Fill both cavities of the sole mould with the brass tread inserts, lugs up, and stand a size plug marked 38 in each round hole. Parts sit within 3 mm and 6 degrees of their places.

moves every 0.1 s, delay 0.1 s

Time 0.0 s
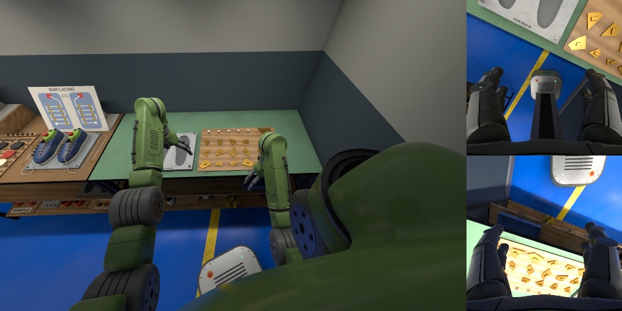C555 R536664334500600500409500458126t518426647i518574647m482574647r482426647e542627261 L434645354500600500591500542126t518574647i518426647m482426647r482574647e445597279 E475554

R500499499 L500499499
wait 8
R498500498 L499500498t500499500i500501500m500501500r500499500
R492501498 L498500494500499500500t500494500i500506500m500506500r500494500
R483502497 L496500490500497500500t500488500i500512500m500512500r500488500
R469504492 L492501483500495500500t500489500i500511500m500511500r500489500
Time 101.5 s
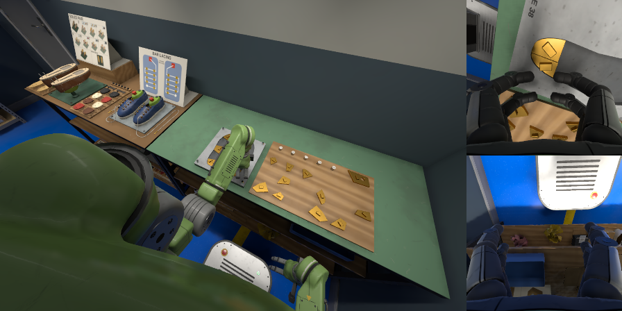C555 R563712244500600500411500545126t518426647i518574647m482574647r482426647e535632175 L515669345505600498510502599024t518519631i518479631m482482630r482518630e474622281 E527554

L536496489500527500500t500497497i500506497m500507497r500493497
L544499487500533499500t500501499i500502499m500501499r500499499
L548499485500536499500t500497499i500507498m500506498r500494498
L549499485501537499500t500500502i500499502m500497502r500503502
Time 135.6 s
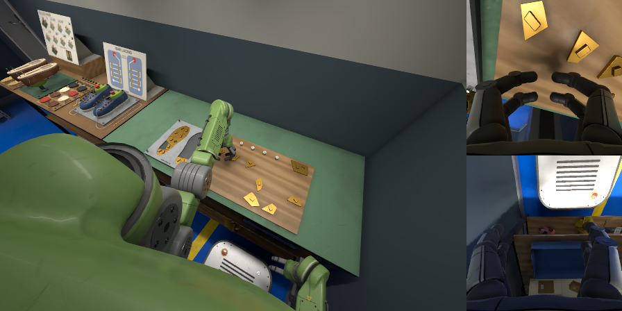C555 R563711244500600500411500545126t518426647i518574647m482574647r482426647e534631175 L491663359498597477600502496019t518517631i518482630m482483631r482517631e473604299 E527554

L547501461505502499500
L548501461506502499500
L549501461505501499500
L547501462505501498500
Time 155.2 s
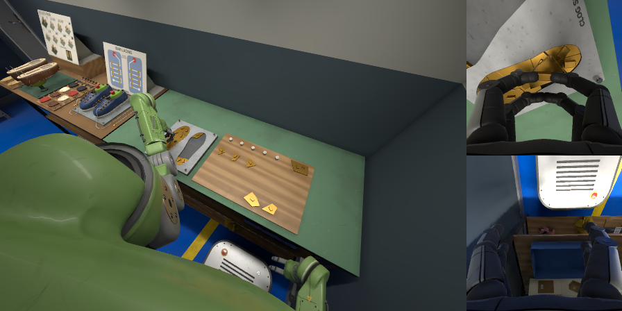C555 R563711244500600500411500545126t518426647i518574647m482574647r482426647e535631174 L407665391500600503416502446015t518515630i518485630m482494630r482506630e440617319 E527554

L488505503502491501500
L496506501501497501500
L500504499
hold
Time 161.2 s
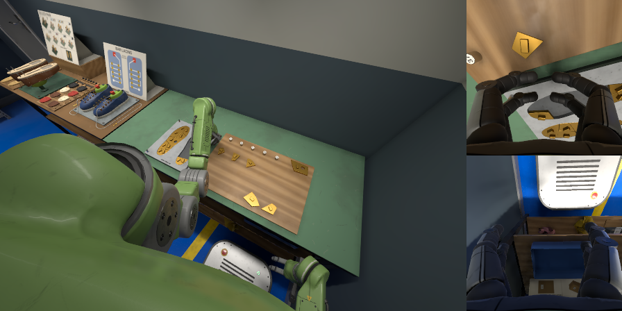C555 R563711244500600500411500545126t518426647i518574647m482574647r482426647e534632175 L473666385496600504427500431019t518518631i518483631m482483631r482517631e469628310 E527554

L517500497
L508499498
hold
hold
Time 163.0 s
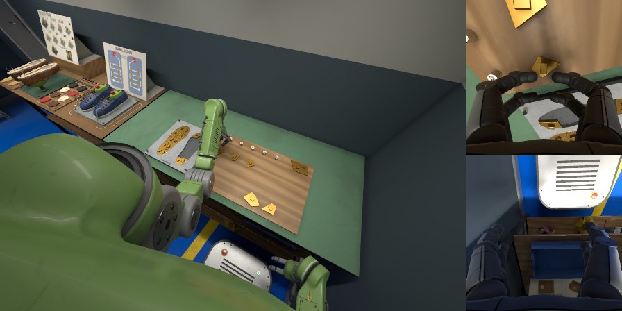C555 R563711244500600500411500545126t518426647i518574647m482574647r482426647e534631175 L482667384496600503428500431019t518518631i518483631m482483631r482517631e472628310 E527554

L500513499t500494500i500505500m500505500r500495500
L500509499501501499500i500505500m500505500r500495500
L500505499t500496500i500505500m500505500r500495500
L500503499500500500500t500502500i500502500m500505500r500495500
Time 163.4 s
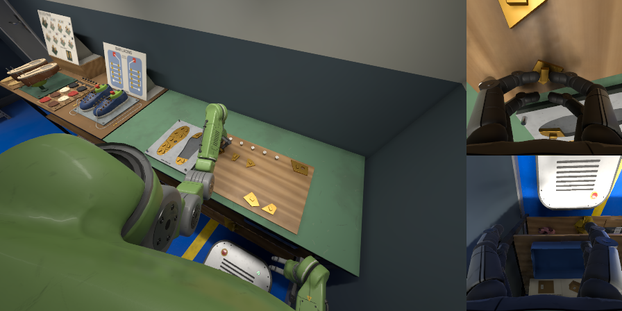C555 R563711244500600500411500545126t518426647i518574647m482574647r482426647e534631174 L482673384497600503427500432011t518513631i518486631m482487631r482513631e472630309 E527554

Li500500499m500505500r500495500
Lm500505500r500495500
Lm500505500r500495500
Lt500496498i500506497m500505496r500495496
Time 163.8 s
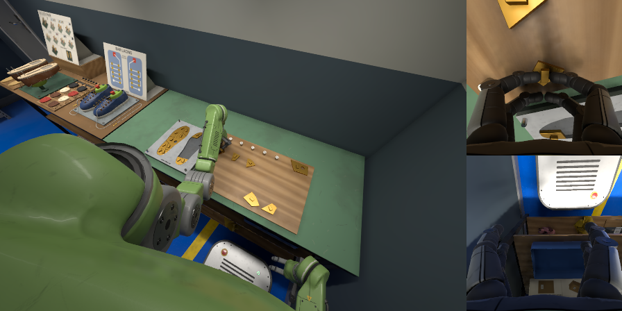C555 R563711244500600500411500545126t518426647i518574647m482574647r482426647e534632175 L482674384497600503427500432011t518514630i518487630m482492631r482508631e472630309 E527554

Lt500492496i500513494m500511492r500489492
Lt500489494i500517490m500515488r500485488
Li500516491m500514490r500486490
Lt500489495i500517491m500515490r500485490
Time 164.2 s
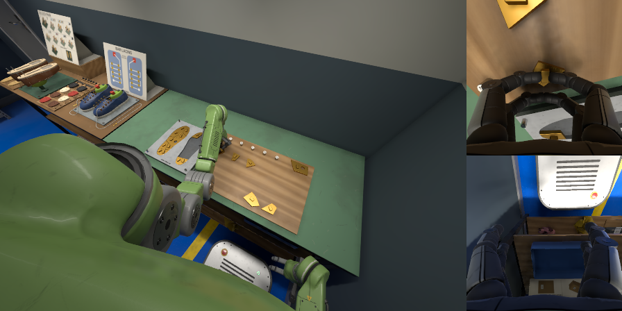C555 R563711244500600500411500545126t518426647i518574647m482574647r482426647e534632175 L482674384497600503427500432007t518512629i518489629m482494629r482506630e472630309 E527554

hold
Lt500489494
hold
L499495499
L499488499
L494479498501503500500
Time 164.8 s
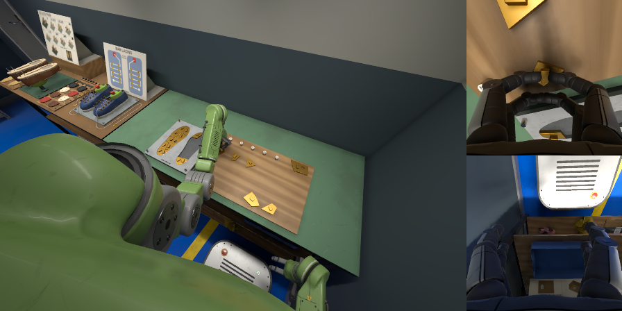C555 R563711244500600500411500545126t518426647i518574647m482574647r482426647e534632175 L482673384497600503427500432007t518512630i518489630m482495629r482505629e472630309 E527554

L486474496500507500500
L473480494500514500500
L461489492500521500500
L449495489500527499500
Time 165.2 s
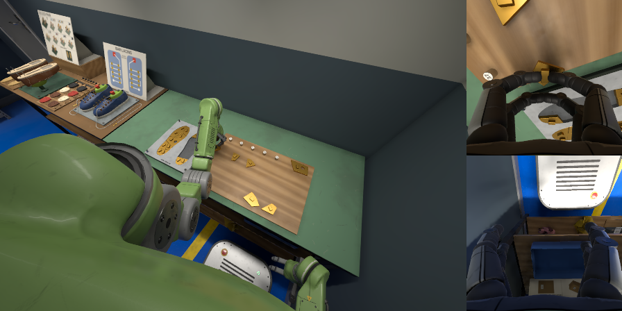C555 R562711244500600500411500545126t518426647i518574647m482574647r482426647e534631174 L478665383497600504422501438007t519512630i518489630m482495629r482505629e469628308 E527554

Re500501500 L442498487500530499500e477495487
L443500487500530500500
L449500488500527500500
L462504490499520500500
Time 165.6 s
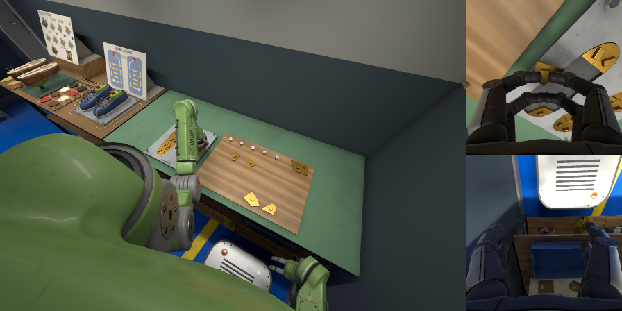C555 R563711244500600500411500545126t518426647i518574647m482574647r482426647e535632175 L453664378501600505402502479007t518512630i518489630m482495629r482505629e460627303 E527554

L475508493499514501500
L488510497500507501500
L496509499
L500505499500500500500
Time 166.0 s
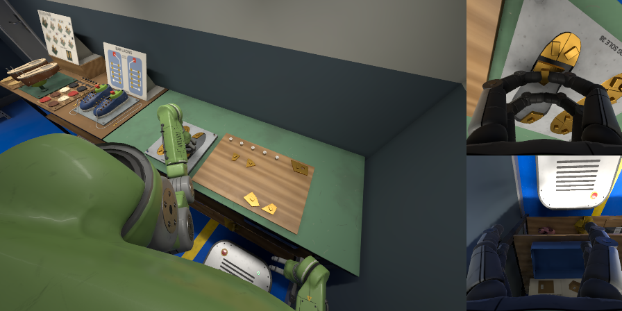C555 R563711244500600500411500545126t518426647i518574647m482574647r482426647e535632175 L441666375502600504400502501007t518512630i518489630m482495629r482505629e456627301 E527554

hold
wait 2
L501499499i500517489
hold
L502499499
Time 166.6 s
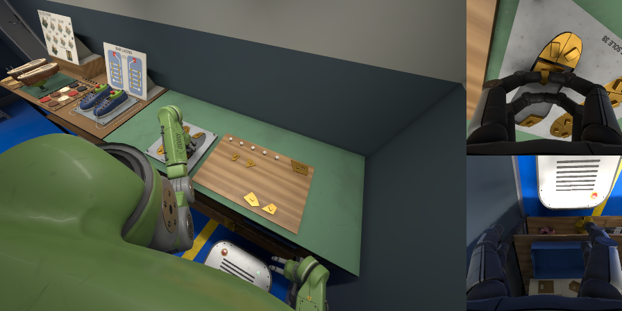C555 R563711244500600500411500545126t518426647i518574647m482574647r482426647e535632175 L441669375503600504400503502007t518512630i518489630m482495629r482505629e456628301 E527554

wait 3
L500499499
hold
hold
L500501499500502500500
L501503499501503500500
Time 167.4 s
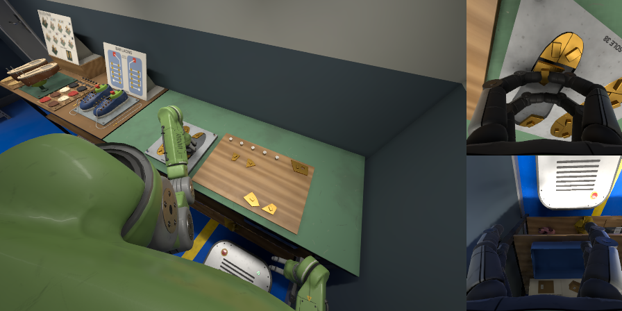C555 R563711244500600500411500545126t518426647i518574647m482574647r482426647e535632175 L441669375503600504400503502007t519512630i518489630m482495629r482505629e456628301 E527554

L501505500
L500506499
L500505498
L501503497
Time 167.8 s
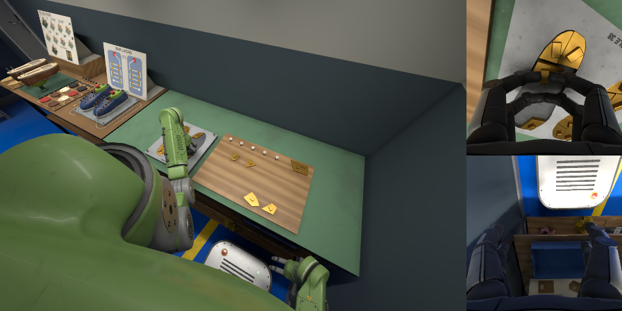C555 R563711244500600500411500545126t518426647i518574647m482574647r482426647e535632175 L441671375503600505400503504007t519512630i518489630m482495629r482505629e456629300 E527554

L501502497
L500501498
L500500499
hold
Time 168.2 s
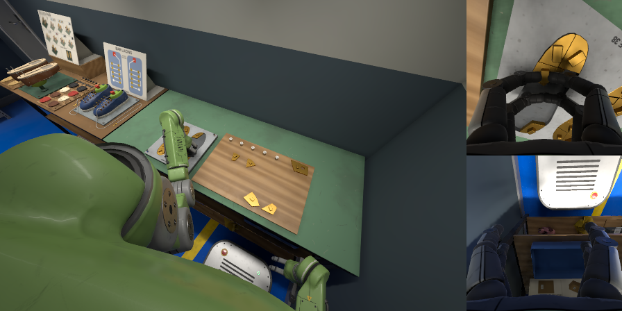C555 R563711244500600500411500545126t518426647i518574647m482574647r482426647e535632175 L441673375503600505400503504007t518512630i518489630m482495629r482505629e456630299 E527554

hold
Lt500492495i500514491m500511493r500489493
Lt500497499i500505498m500504498r500496498
Lt500501500i500499500m500499500r500501500
Lt500501500
Lt500502500i500498500m500499500r500501500
Lt500502500i500498500m500498500r500502500
Lt500505500i500496500m500494500r500506500
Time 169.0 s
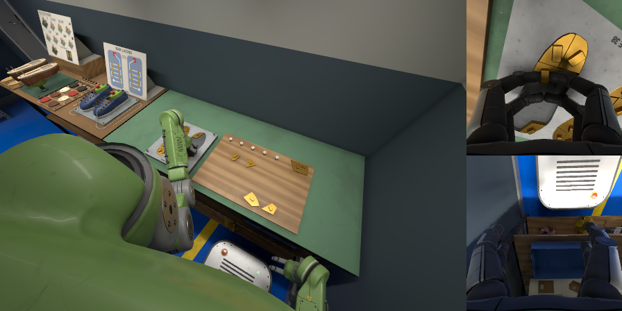C555 R563711244500600500411500545126t518426647i518574647m482574647r482426647e535632175 L441673375503600505400503504011t519514630i518487631m482493629r482507630e456630299 E527554

Lm500493500r500507500
Lt500504500i500498500m500494501r500506501
L500500499m500496501r500504501
L500499499t500501500
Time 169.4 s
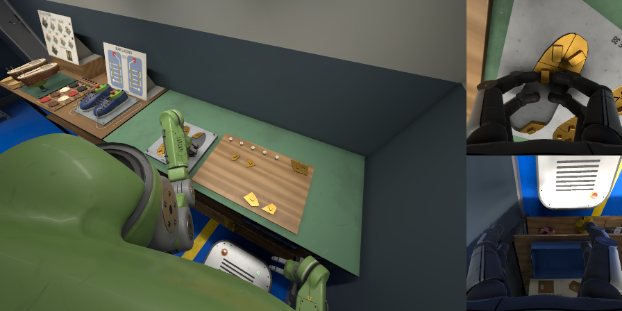C555 R563711244500600500411500545126t518426647i518574647m482574647r482426647e535632175 L441673375503600505400503504019t519519630i518484631m482486630r482514630e456630299 E527554

L501494500t500499501
L502488500t500502500i500497499m500496500r500504500
L509484499500497500500t500503500i500495500m500494501r500506500
L517483499500493500500
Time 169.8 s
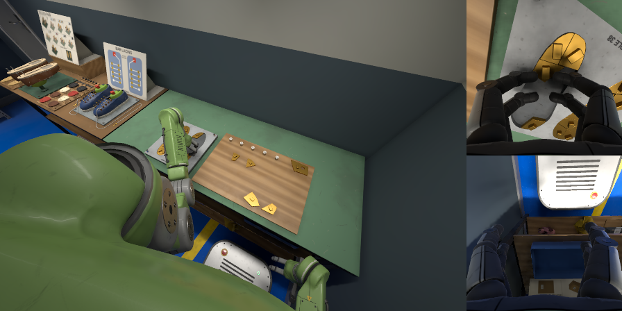C555 R563711244500600500411500545126t518426647i518574647m482574647r482426647e535632175 L442670375503600505400503504022t519520631i518482630m482483630r482517630e456629300 E527554

L529488499500488501500t500501500m500497500
L540495499499484501500
L549499499499481500500
L553500500500479500500
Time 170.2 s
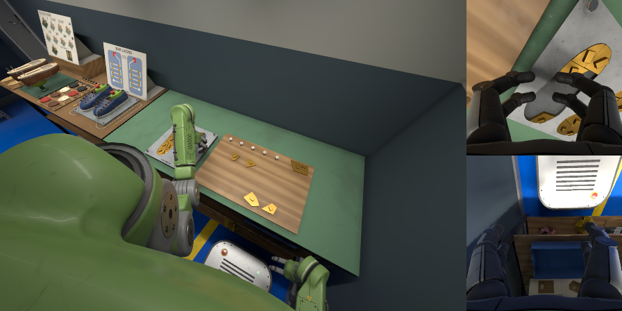C555 R563711244500600500411500545126t518426647i518574647m482574647r482426647e535632175 L456666375500600505401501484027t519522630i518479631m482479630r482521631e461629300 E527554

L555500499500478500500
L556499498500478500500
L556499498500478500500
L554500498500479500500
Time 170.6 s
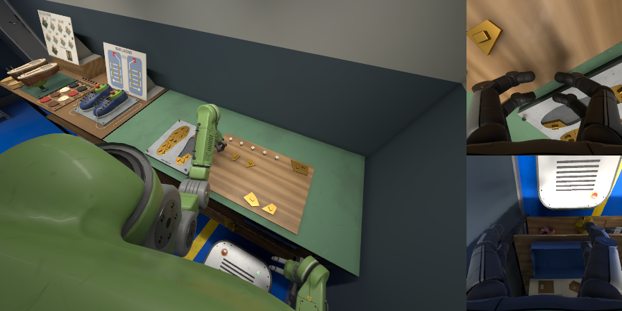C555 R563711244500600500411500545126t518426647i518574647m482574647r482426647e535632175 L480666375498600504412500452027t519522630i518479631m482479630r482521631e469630300 E527554

L547499498500481500500
L539499498500484499500
L527499498500489499500
L515499498500494499500
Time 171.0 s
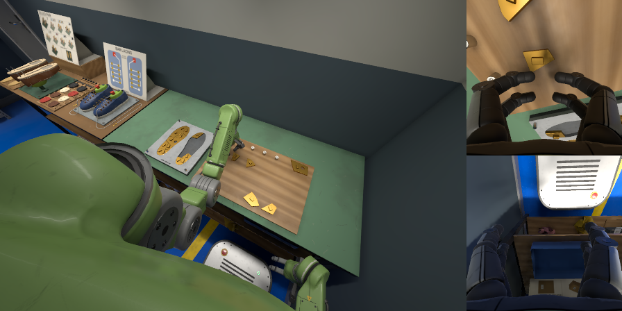C555 R562711244500600500411500545126t518426647i518574647m482574647r482426647e534632175 L499666374496600503428499431027t519522630i518479631m482479630r482521631e477630303 E527554

L507499498
hold
L499499499500500500500
hold
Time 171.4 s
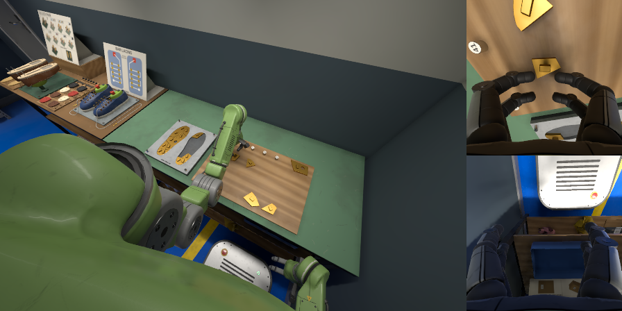C555 R562711244500600500411500545126t518426647i518574647m482574647r482426647e534632175 L502666374496600503430500428027t519522630i518479631m482479630r482521631e479630304 E527554

hold
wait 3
L498499500
hold
hold
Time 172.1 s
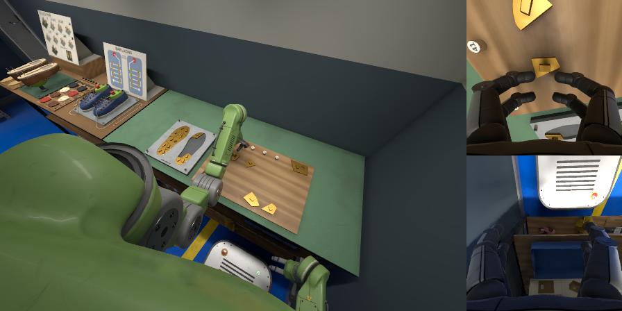C555 R562711244500600500411500545126t518426647i518574647m482574647r482426647e534632175 L501666374496600503430500428027t519522630i518479631m482479630r482521631e479630304 E527554

hold
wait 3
L500503499
L501507498
L501512498501501500500
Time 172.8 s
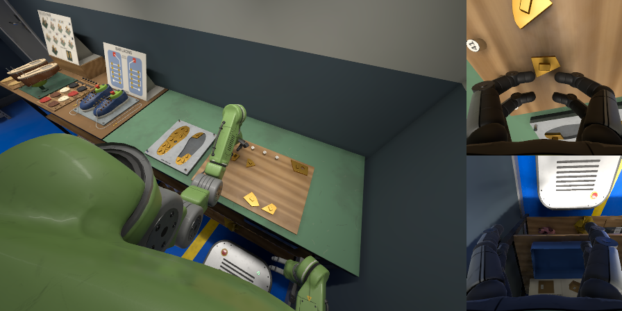C555 R562711244500600500411500545126t518426647i518574647m482574647r482426647e534632175 L501666374496600503430500428027t519522630i518479631m482479630r482521631e479630304 E527554

L500515499t500496500i500503500m500503500r500497500
L500513499t500493500i500505500m500505500r500495500
L500508499i500505500r500495500
L500505499i500505500m500505500r500495500
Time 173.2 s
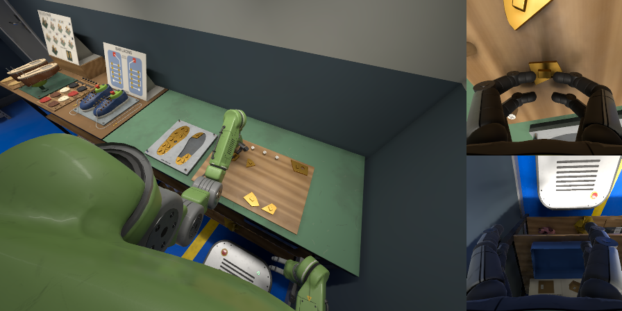C555 R562711244500600500411500545126t518426647i518574647m482574647r482426647e534632175 L502672374496600504430500429021t519518631i518481631m482481630r482519631e479633303 E527554

L499504499t500503500i500501500m500505500r500495500
L499502499m500505500r500495500
Lm500505500r500495500
Lm500505500r500495500
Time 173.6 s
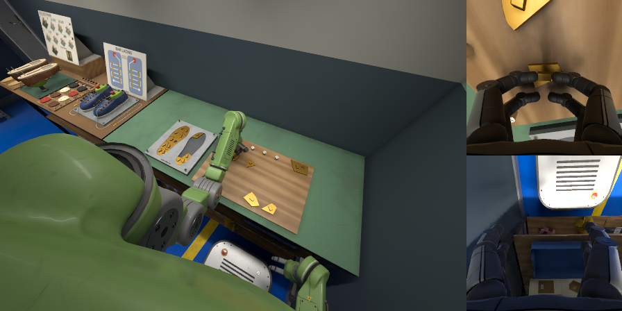C555 R562711244500600500411500545126t518426647i518574647m482574647r482426647e534632175 L502674374497600504430500429019t519518630i518483630m482487630r482513631e478633302 E527554

Li500499501m500505500r500495500
Lm500505500r500495500
Lt500499501i500500501m500501500r500499500
Lt500494498i500507497m500505496r500495496
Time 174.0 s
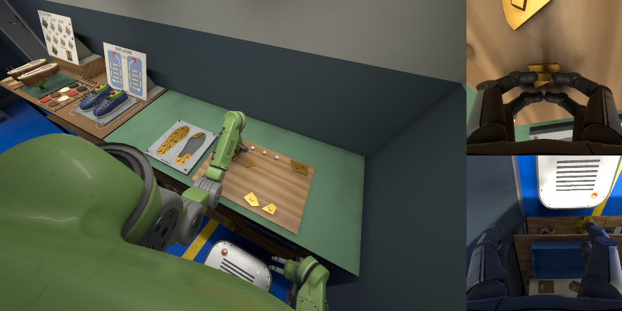C555 R562711244500600500411500545126t518426647i518574647m482574647r482426647e534632175 L502674374497600504430500429019t519518630i518483630m482493631r482507631e478633302 E527554

Lt500490496i500513494m500511492r500489492
Lt500489494i500517490m500515489r500485489
Lt500490495m500514491
L499500499t500489495i500518491m500515491r500484491
L499495499r500484490
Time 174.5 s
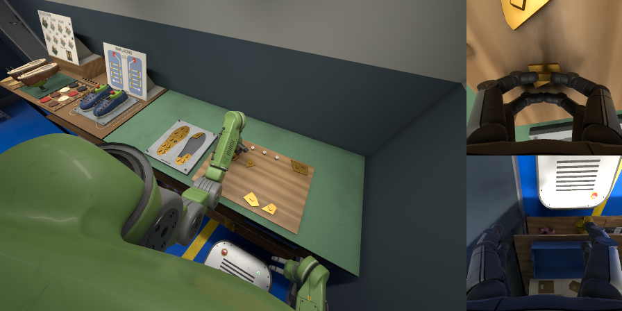C555 R562711244500600500411500545126t518426647i518574647m482574647r482426647e534632175 L502674374496600504430500429015t519515629i518484629m482494629r482506629e478633302 E527554

L498488499
L494479500
L487474500500501500500
Re500501500 L474479501500502499500e490486500
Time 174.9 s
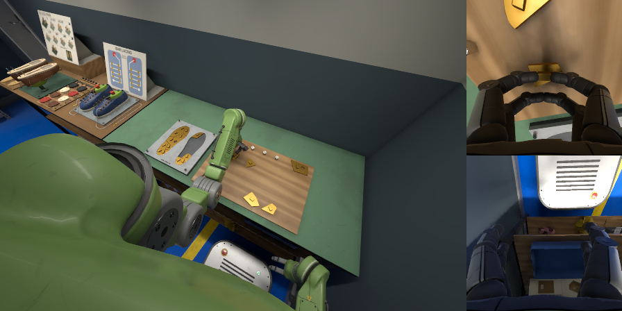C555 R562711244500600500411500545126t518426647i518574647m482574647r482426647e534632174 L500669374496600504430500429015t519515630i518485630m482494630r482505630e478632303 E527554

Re500501499 L461489503500502500500e484488496
L449496503500503500500
L440498504500503500500
L436499505500503500500
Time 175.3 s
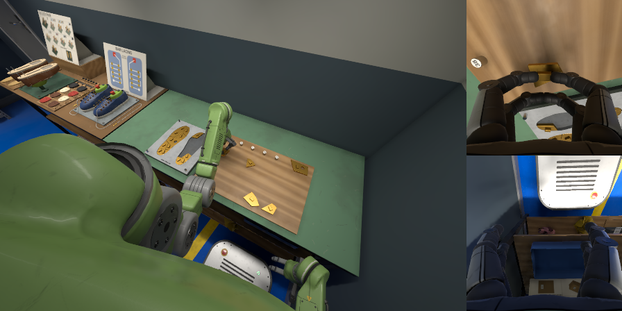C555 R562711244500600500411500545126t518426647i518574647m482574647r482426647e534632175 L485664375497600504427501431015t519515630i518485630m482494630r482505630e472628302 E527554

L436499505500503500500
L436499504501503500500
L437499504501503500500
L442499503500503500500
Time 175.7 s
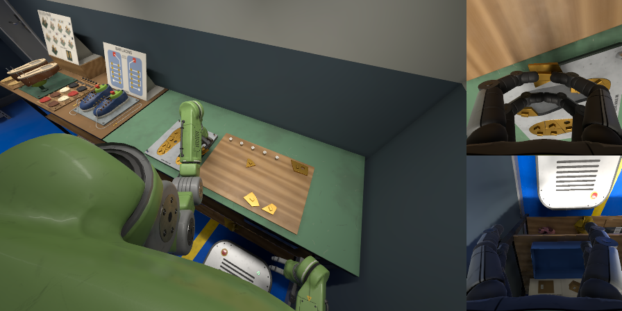C555 R563711244500600500411500545126t518426647i518574647m482574647r482426647e534632174 L457664377499600505424502435015t519515630i518485630m482494630r482505630e462627302 E527554

L449499503500503501500
L463501502501502501500
L476504501501501501500
L488507500
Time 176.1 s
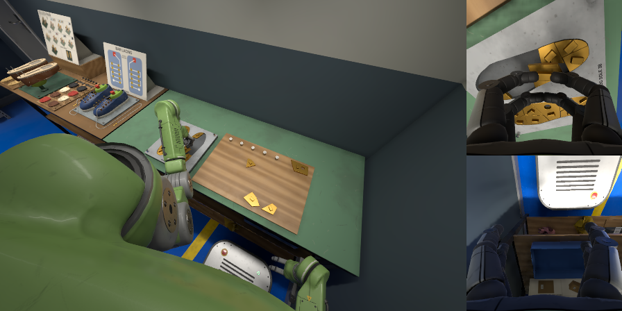C555 R563711244500600500411500545126t518426647i518574647m482574647r482426647e535632174 L435664379499600505421503438015t519515630i518485630m482494630r482505630e454626305 E527554

L496507500
L500505499
hold
hold
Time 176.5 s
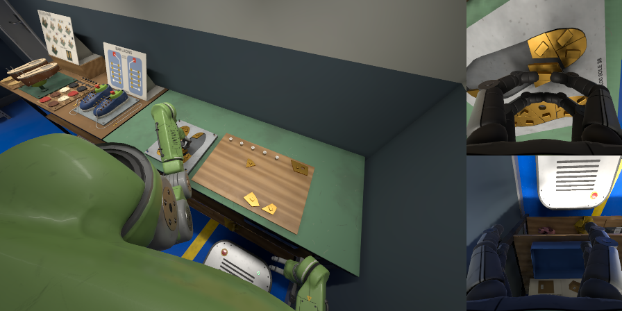C555 R563711244500600500411500545126t518426647i518574647m482574647r482426647e535632174 L432667379499600505421502438015t519515630i518485630m482494630r482505630e453627305 E527554

hold
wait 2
L502499499
hold
hold
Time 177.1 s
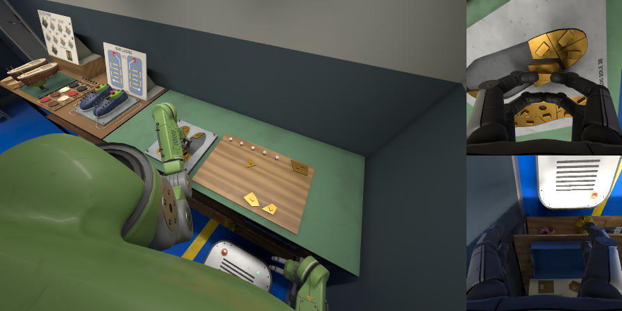C555 R563711244500600500411500545126t518426647i518574647m482574647r482426647e535632174 L432668379499600506421502438015t519515630i518485630m482494630r482505630e453627305 E527554

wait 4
L500503498
L500507498499501500500
L500507499
L500506499
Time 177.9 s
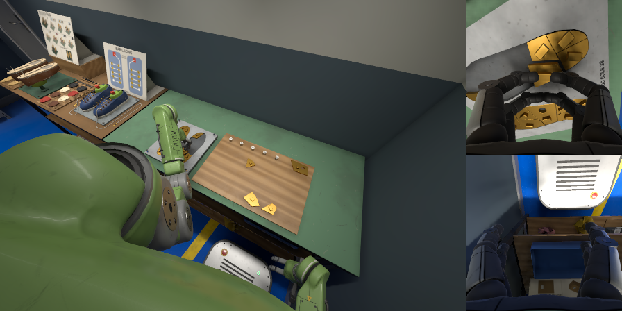C555 R563711244500600500411500545126t518426647i518574647m482574647r482426647e535632174 L432669379499600505421502439015t519515630i518485630m482494630r482505630e453628304 E527554

L499505497
L498503496
L499501497
L500501498
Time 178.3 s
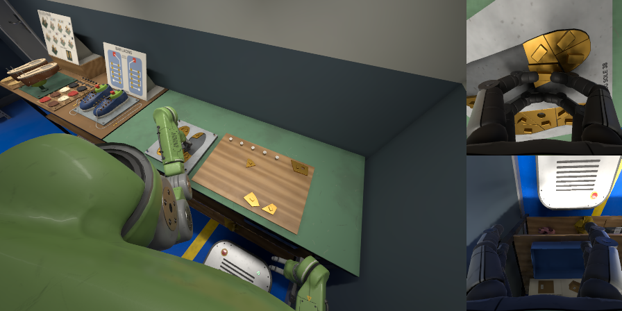C555 R563711244500600500411500545126t518426647i518574647m482574647r482426647e535632174 L431672378499600505421502439015t519515630i518485630m482494630r482505630e453629304 E527554

hold
hold
hold
Lt500494497i500510495m500508495r500492495
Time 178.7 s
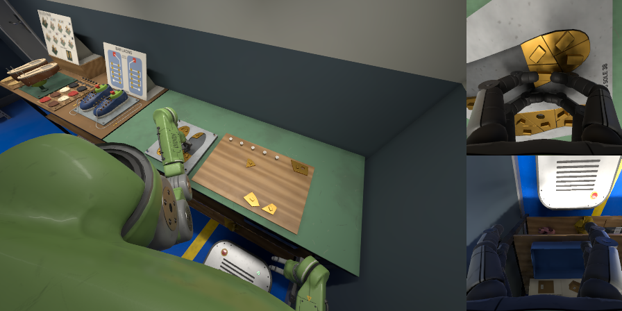C555 R563711244500600500411500545126t518426647i518574647m482574647r482426647e535632174 L431673378499600505421502439015t519515630i518485630m482494630r482505630e453629303 E527554

Lt500500501i500501500m500501500r500499500
Lt500501500i500499500m500499500r500501500
Lt500502500i500499500m500498500r500502500
Lt500502499i500498499m500498499r500502499
Lt500503499i500498499m500497499r500503499
Lt500506499i500493499m500489500r500511500
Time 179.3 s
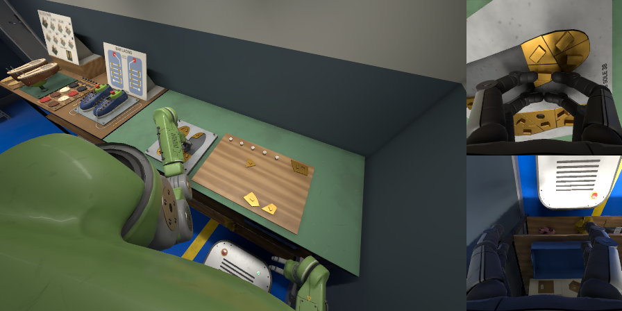C555 R563711244500600500411500545126t518426647i518574647m482574647r482426647e535632175 L431673378499600505421502439019t519518631i518482631m482492630r482508630e453629304 E527554

Lt500503500i500495500m500489501r500511501
Lt500500501i500498500r500509501
Li500502501
L501496499
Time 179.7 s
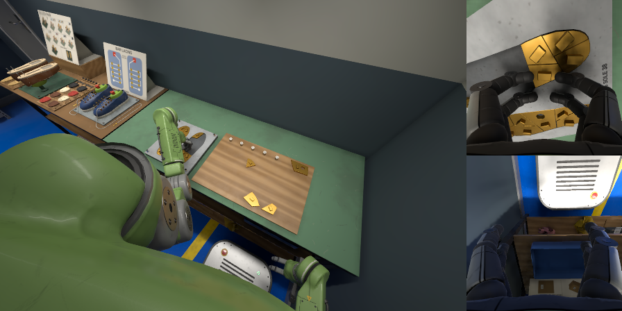C555 R563711244500600500411500545126t518426647i518574647m482574647r482426647e535632175 L431673378499600505421502439029t519522630i518477630m482482630r482517630e453629304 E527554

L501491499t500499500i500502500
L506486499500503500500t500501500i500499500m500498500r500502500
L514483498500507500500i500499500
L526485496500513500500i500499500
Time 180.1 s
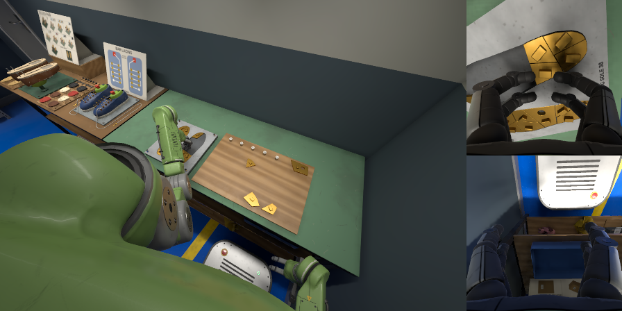C555 R563711244500600500411500545126t518426647i518574647m482574647r482426647e535632174 L432670378499600505420502440025t519520631i518479631m482480630r482520631e453628304 E527554

L539492495500520500500
L551498493500525500500
L559500492500529500500
L563499491500532500500
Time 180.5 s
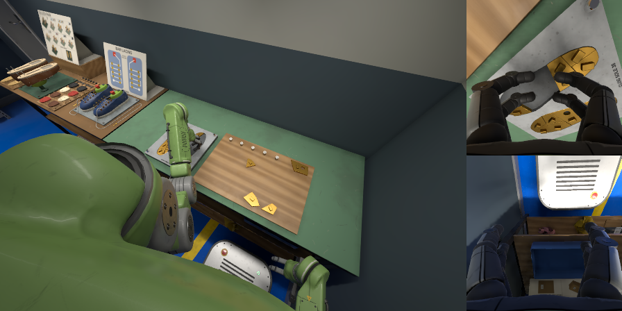C555 R563711244500600500411500545126t518426647i518574647m482574647r482426647e535632175 L448666376500600505406502465027t519521631i518479631m482479630r482521631e459628301 E527554

L564499491500532500500
L565500490499532500500
L564500489499532500500
L564499489500532499500
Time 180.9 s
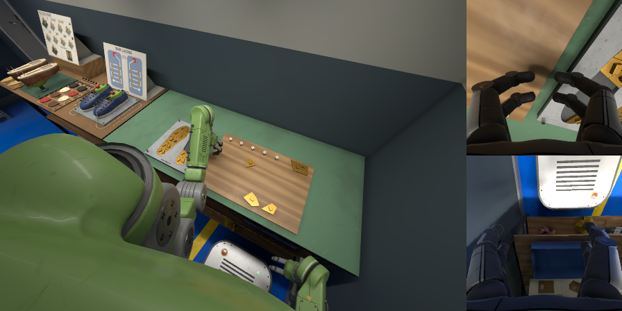C555 R563711244500600500411500545126t518426647i518574647m482574647r482426647e535632175 L476666373501600505401500512027t519521631i518479631m482479630r482522631e468628297 E527554

L564499488500532499500
L563499488500532499500
L562499487500532499500
L557500488501530500500e520493503
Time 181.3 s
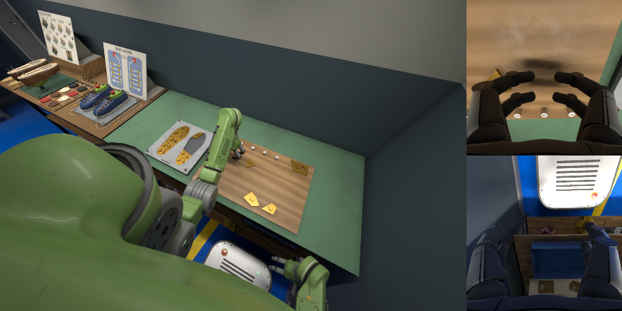C555 R563711244500600500411500545126t518426647i518574647m482574647r482426647e534632175 L504666368503600503418500557027t519521631i518479631m482479630r482522631e477626297 E527554

L549500489501525499500e518493503
L537499492500519499500e514495503
L523499495500512499500e509497503
L511499497500506499500e504499501
